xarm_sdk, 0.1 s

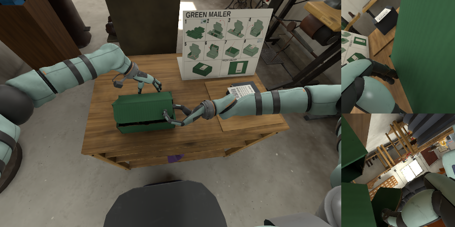R 429 -47 156, 54 84 10, -83 55 -13, 15, tips 20 29 103, 16 60 105, 4 53 104. L 579 17 64, -11 -3 -99, -8 100 -2, 78, tips 12 5 105, 18 -85 105, 3 -85 105. Base. Head -8 46. Camera 204 -12 535, 48 -10 -87, -13 -99 4
right.set_servo_cartesian([428.7, -47.4, 156.4, -52.0, 80.7, 4.7])
right.set_gripper_position(162)
right.move_thumb(20.1, 28.8, 103.0)
right.move_index(15.9, 60.3, 105.3)
right.move_middle(3.7, 53.2, 103.6)
left.set_servo_cartesian([579.1, 17.0, 64.3, -178.9, -6.1, -175.8])
left.set_gripper_position(818)
left.move_thumb(11.7, 5.5, 104.7)
left.move_index(18.3, -84.9, 105.4)
left.move_middle(3.4, -84.5, 105.3)
base.move(0.0, 0.0, 0.0)
head.move(-7.9, 46.0)

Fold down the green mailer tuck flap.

right.set_servo_cartesian([430.0, -47.5, 152.4, -54.3, 75.2, 1.0])
right.set_gripper_position(4)
right.move_thumb(14.1, 34.8, 101.0)
right.move_index(16.9, 50.3, 103.3)
right.move_middle(3.7, 53.0, 103.7)
left.set_servo_cartesian([579.0, 17.2, 64.5, -178.9, -6.1, -175.8])
left.set_gripper_position(823)
left.move_thumb(12.5, 5.9, 104.7)
left.move_index(17.9, -84.3, 105.3)
left.move_middle(3.5, -84.3, 105.3)
base.move(0.1, 0.0, 0.0)
head.move(-7.8, 45.9)
